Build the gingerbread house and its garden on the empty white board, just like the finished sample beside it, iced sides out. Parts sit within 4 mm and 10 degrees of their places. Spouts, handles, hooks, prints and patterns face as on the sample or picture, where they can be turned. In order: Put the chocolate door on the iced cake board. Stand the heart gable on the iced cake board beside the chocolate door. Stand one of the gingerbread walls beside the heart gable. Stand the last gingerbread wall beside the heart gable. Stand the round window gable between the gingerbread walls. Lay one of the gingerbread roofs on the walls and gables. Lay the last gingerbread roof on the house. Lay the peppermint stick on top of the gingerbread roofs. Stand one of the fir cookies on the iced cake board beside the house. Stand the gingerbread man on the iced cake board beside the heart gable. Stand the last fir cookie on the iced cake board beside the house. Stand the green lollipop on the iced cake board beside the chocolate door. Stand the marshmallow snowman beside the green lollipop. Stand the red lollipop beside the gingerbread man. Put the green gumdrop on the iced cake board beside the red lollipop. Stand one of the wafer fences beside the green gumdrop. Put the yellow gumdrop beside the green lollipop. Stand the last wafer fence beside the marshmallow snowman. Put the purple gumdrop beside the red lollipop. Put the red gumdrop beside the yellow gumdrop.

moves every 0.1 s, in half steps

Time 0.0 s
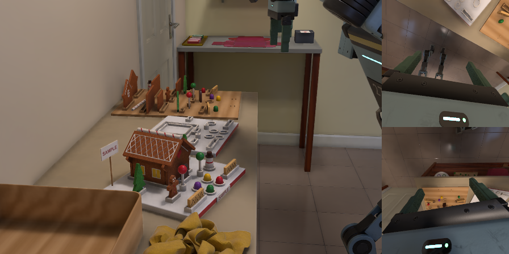C519 R580556649500600499508499400110e639518696 L563554572500600501493499600110e587515500

hold
R500502500 L500502500
Re499494502 Le499494498
R498502501e499486504 L500502500e499488496
R498502501e500478506 L500502500e499482496
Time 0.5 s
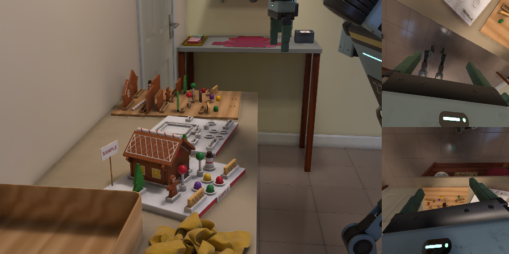C519 R580556649500600499508499400110e639517697 L563554572500600501493499600110e587514500

Re500476506 Le499480496
Re502472506 Le501476496
Re501474504 Le501478496
R500500500e501476504 L500500500e501480498
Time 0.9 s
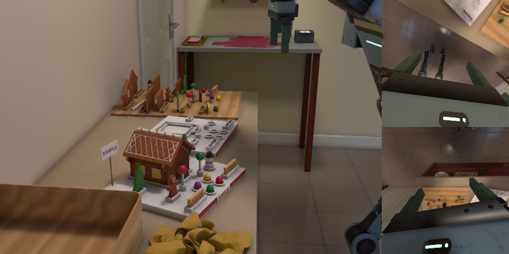C519 R580557649500600499508499400110e640511698 L563554572500600501493499600110e587509499

R500498500e501482502 L499498498e502484499
Re501488502
L500500500
hold
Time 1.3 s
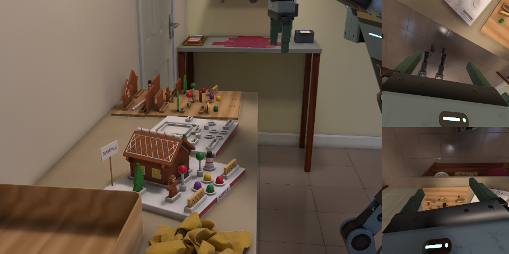C519 R580556649500600499508499400110e640508698 L563554572500600501493499600110e587506498

hold
L500498500
hold
B502498502
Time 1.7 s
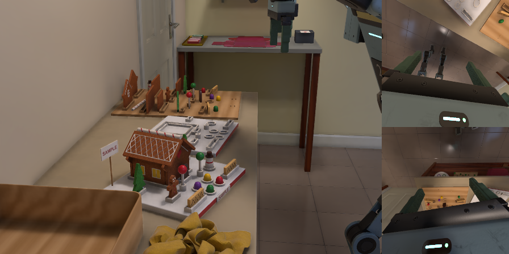C519 R580556649500600499508499400110e640508698 L563554572500600501493499600110e587506498

B507493508
B515487516
B524480523
B531474530
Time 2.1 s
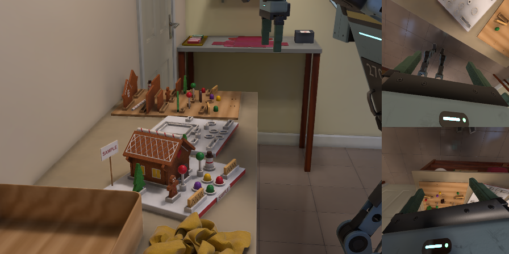C519 R568556650500600499514499401110e628508702 L555554572500600501487499599110e584506500

B535470535
B538468538
B538467538
B537469537
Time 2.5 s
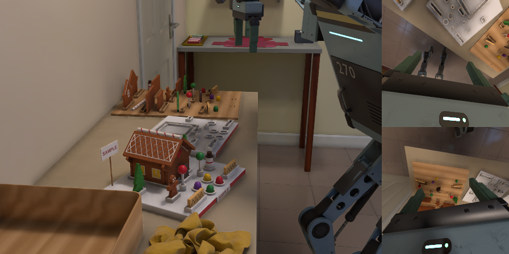C519 R541556650500600499525499403110e596508708 L536554572500600501476499597110e574506502

B534472534
B529476529
B522481523
B514487515
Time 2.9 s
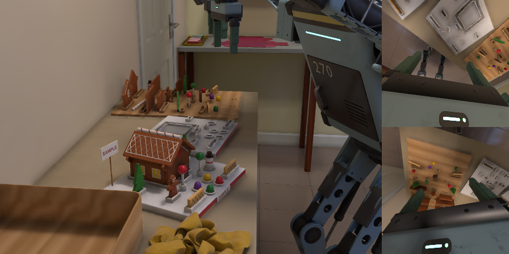C519 R522557648501600499532499405110e569508710 L523554569500600501469499595110e566506504

hold
hold
hold
hold
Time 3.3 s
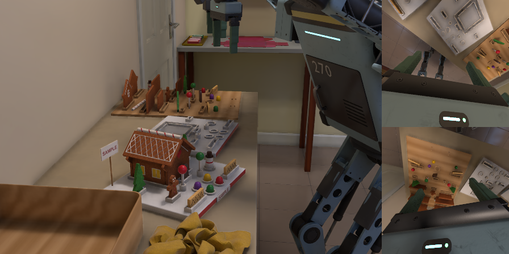C519 R522556648500600499533499406110e567508710 L524554569500600501468499595110e565506504

hold
hold
hold
hold
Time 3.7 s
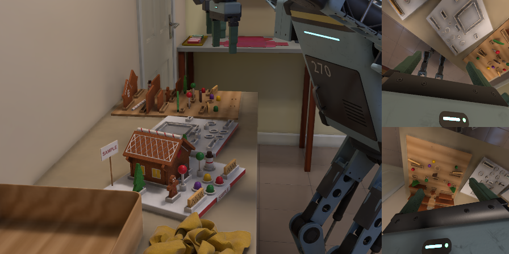C519 R521556648500600499533499406110e567508711 L523554569500600501468499595110e565506504

hold
hold
R492504500500502500460 L505490488
R484512501500508500460 L511482474500496500500
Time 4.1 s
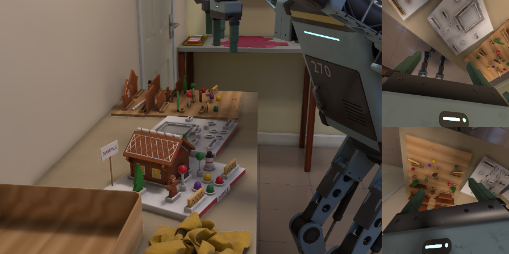C519 R520557648500600499532499405099e566508710 L524552568500600501468499595110e566506503

R471534502500530500460 L524486445500490500500
R461554503500552500460 L533498420500484500500
R457564504500568500460 L541504403500478500500
R462564507500578500460 L545506396500474500500e554498406
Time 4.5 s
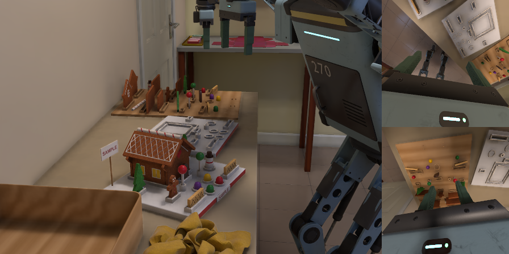C519 R512569649501600499491499400042e563507708 L531552550499600501456499590110e572505488

R470564513500584500471 L547506393499472498500e563500407
R476562519500584500500 L547506395499468498500e568504412
R482560526501584502500 L545506396499466498500e573510415
R490560530501584502500 L545506394500466500500e576514422
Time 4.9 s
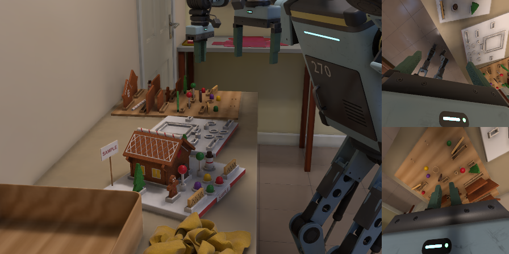C519 R508582653501600499435499424020e560507707 L541553527499600501436499576110e587506468

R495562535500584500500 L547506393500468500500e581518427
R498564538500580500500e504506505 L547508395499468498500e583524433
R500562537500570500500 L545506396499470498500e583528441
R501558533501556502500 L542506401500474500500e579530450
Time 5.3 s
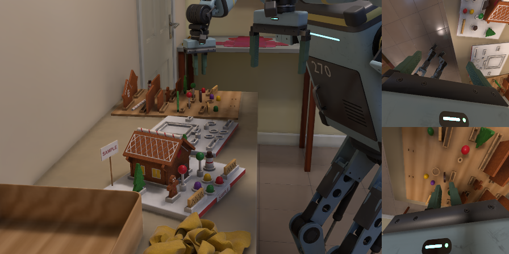C519 R508596661501600498405500470020e561509708 L550555504499600501420499560110e605511453

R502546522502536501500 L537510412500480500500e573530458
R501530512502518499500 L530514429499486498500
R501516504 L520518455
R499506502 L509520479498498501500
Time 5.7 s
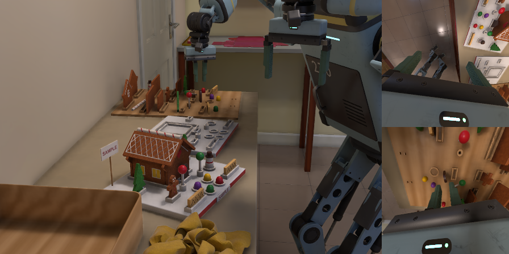C519 R508601663501600499402501482020e560511709 L556558491500600501415499553110e617517446

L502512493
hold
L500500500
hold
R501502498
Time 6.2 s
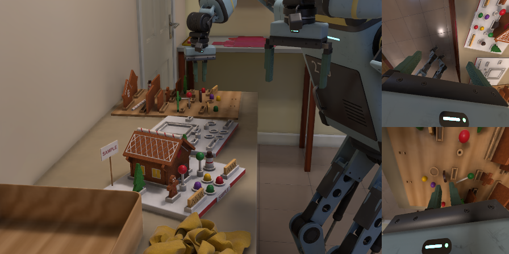C519 R508601663501600499402501482020e560511709 L556559491499600500415499552110e618518446

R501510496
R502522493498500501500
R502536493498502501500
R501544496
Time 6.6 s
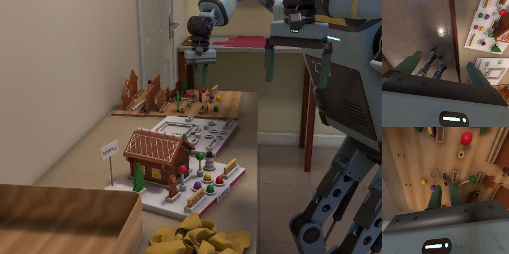C519 R508606662501600498402500483020e558513709 L556559491499600500415499552110e618518446

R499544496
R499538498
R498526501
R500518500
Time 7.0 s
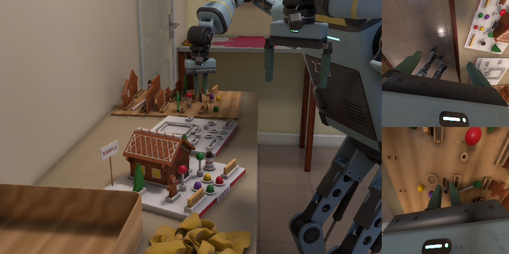C519 R508614661501600498401500483020e554517708 L556559491499600500415499552110e618518446

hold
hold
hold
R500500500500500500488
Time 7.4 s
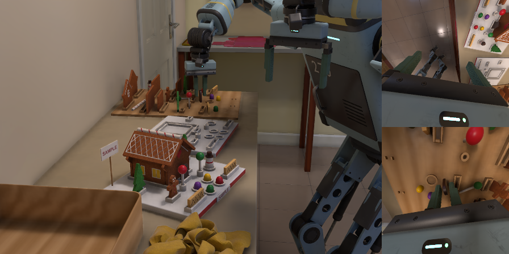C519 R508615661500600498401500483020e554517708 L556559491499600500415499552110e618518446

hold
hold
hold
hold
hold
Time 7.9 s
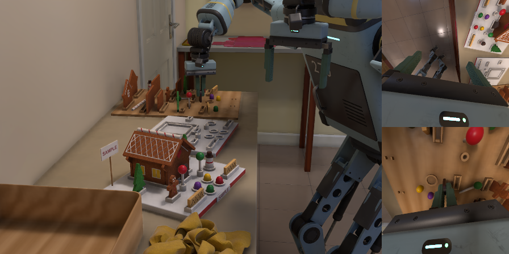C519 R508615661500600498401500483007e554517708 L556559491499600500415499552110e618518446

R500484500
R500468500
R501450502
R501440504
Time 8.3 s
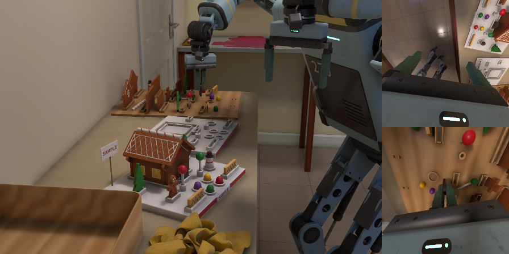C519 R508607661500600498401500483007e557515709 L556559491499600500415499552110e618518446

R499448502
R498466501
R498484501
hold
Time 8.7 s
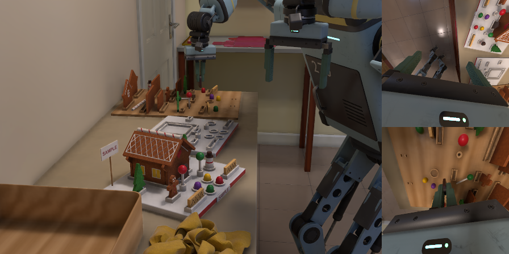C519 R508601662500600498401500483007e560511709 L556559491499600500415499552110e618518446

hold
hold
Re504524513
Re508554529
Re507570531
